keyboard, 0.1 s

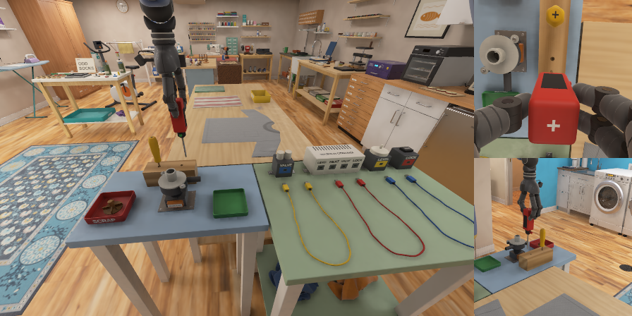R -196 205 598, 0 100 1, -8 -1 100, 35, tips 0 -30 175, 15 28 178, -15 28 178. Base. Camera 501, 0 56 83, 100 0 0

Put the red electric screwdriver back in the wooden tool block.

> a7 f6 s1 x15
